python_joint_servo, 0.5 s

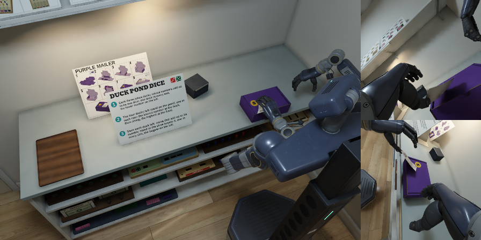R joints 70 82 -63 99 99 -92 -25, 433 -285 172, -9 -11 -99, 57 81 -14, 80, tips 15 -1 124, 21 95 125, 4 95 126, -13 95 122, -27 96 107. L joints 8 29 -88 120 -59 -95 63, 418 -25 153, 79 0 -62, -62 1 -79, 60, tips 15 -9 124, 21 -84 125, 4 -84 125, -12 -85 122, -28 -86 110. Torso joints 483. Base. Camera -387 746 1290, 60 -22 -77, -36 -93 -1
right.servo_j([1.219, 1.439, -1.104, 1.720, 1.735, -1.601, -0.440])
right.gripper.move(0.080)
right.move_thumb(0.015, -0.001, 0.124)
right.move_index(0.021, 0.095, 0.125)
right.move_middle(0.004, 0.095, 0.126)
right.move_ring(-0.013, 0.095, 0.122)
right.move_little(-0.027, 0.096, 0.107)
left.servo_j([0.141, 0.501, -1.529, 2.096, -1.027, -1.655, 1.091])
left.gripper.move(0.060)
left.move_thumb(0.015, -0.009, 0.124)
left.move_index(0.021, -0.084, 0.125)
left.move_middle(0.004, -0.084, 0.125)
left.move_ring(-0.012, -0.085, 0.122)
left.move_little(-0.028, -0.086, 0.110)
torso.move(0.483)
base.move(0.000, 0.000, 0.000)

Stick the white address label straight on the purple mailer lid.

right.servo_j([1.217, 1.440, -1.104, 1.719, 1.732, -1.599, -0.431])
right.move_index(0.021, 0.094, 0.125)
right.move_little(-0.027, 0.095, 0.107)
left.servo_j([0.185, 0.520, -1.596, 1.976, -1.130, -1.562, 1.235])
left.gripper.move(0.061)
left.move_thumb(0.014, -0.009, 0.124)
left.move_middle(0.004, -0.085, 0.125)
